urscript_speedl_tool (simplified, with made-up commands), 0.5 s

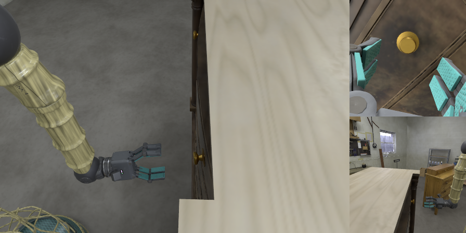R -92 689 326, 100 -1 8, 4 91 -40, 84. Camera 772, -5 81 59, 100 6 0

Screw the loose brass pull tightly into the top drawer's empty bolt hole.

halt
